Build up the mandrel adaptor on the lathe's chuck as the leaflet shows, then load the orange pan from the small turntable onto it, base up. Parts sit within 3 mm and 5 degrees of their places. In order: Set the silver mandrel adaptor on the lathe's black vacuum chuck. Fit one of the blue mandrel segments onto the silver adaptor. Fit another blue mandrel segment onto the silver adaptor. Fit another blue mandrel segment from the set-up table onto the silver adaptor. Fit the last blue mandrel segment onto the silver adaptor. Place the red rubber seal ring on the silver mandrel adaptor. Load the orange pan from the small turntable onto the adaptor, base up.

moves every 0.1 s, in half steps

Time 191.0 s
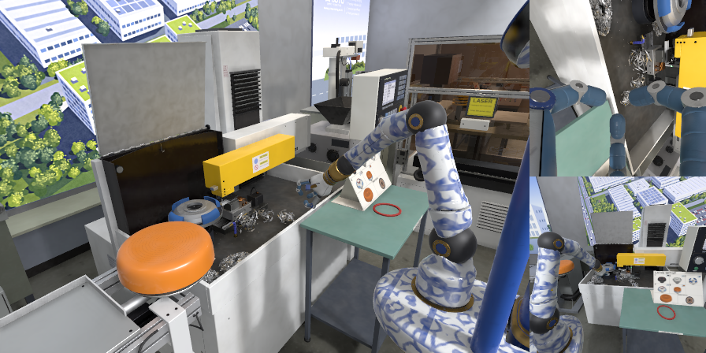C521 R533639544445571543500448585028t500478633i519511632m481511633e602544464

B497477500
B496467500
B495460500
B495456500
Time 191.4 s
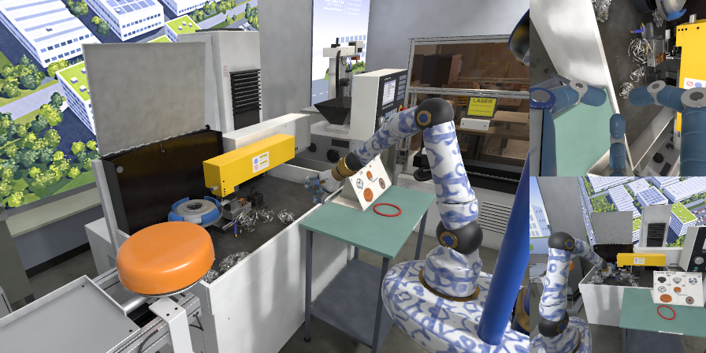C521 R544639555445571543500448585028t500478633i519511632m481511633e612544473

B494454500
B494455500
B495461500
B496468500
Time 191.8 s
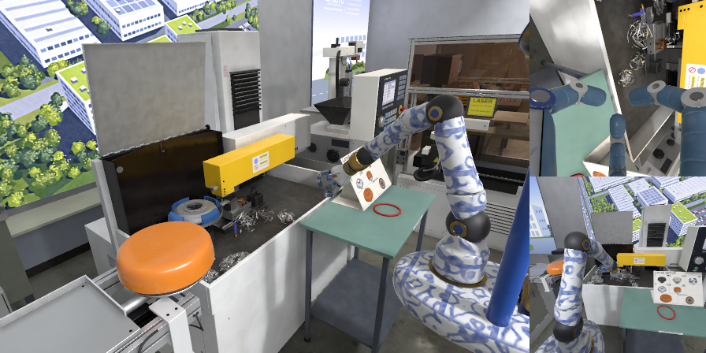C521 R557639567445571543500448585028t500478633i519511632m481511633e625544486

B497478500
B498489500
hold
hold
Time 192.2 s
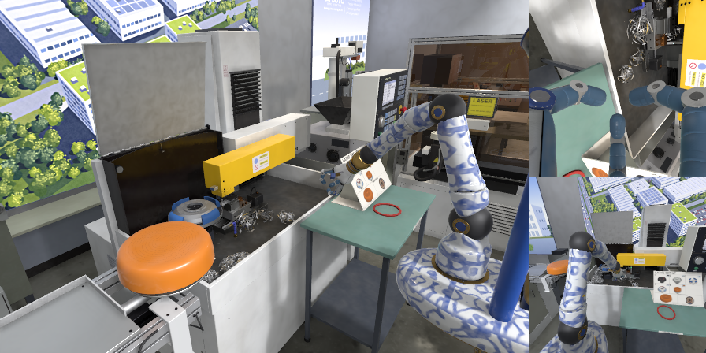C521 R560639570445571543500448585028t500478633i519511632m481511633e630544490

hold
hold
hold
hold
R501500503
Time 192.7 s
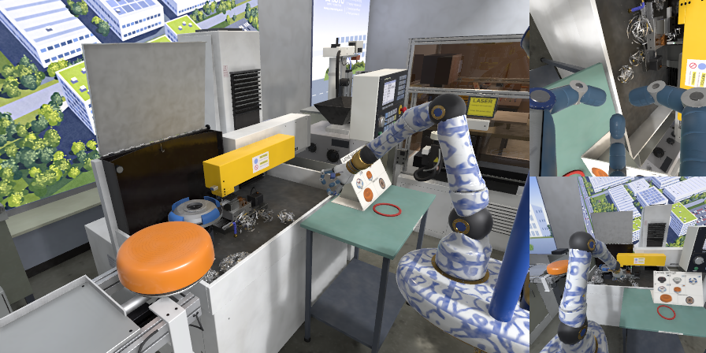C521 R560639570445571543500448585028t500478633i519511632m481511633e630544490

R504498514504500498500
R509496531509502496500
R515494549516504493500
R524494565519504491500
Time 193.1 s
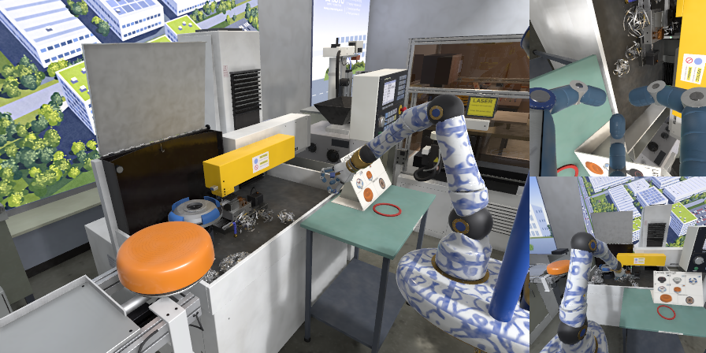C521 R562638576448570548499443582028t500478633i519511632m481511633e629545491

R534494580523504485500
R545494594526506480500
R558496602527510474500
R572498605525510469500
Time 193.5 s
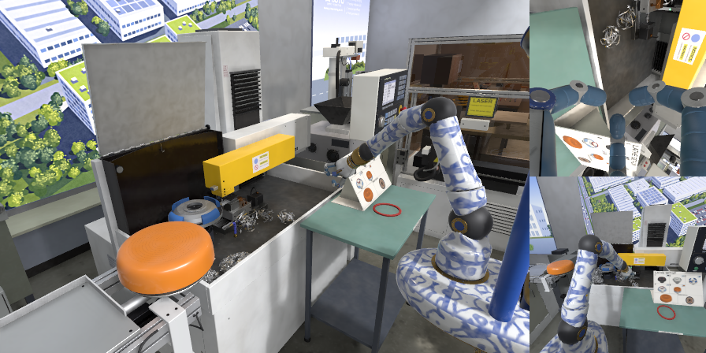C521 R571638595460567562494430571028t500478633i519511632m481511633e628549498

R588502610524512463500e500524547
R600508606518512457500e508528553
R616518599510512452500e508532553
R624526585503510451500e505536551
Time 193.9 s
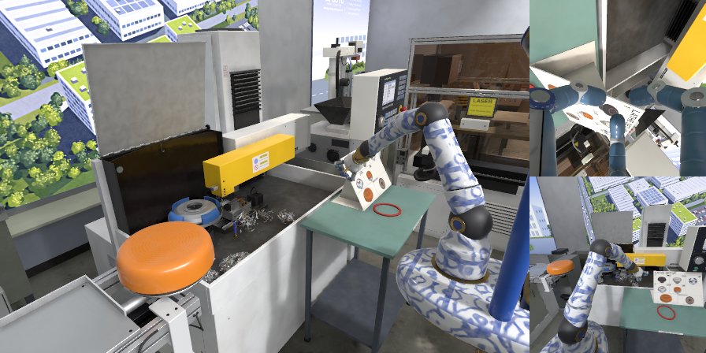C521 R593640617485567573477426563028t500478633i519511632m481511633e629554509

R631536573494510450500e505540554
R630544556485506451500e510542554
R627552537475502453500e515544553
R620558522468498460500e518546552
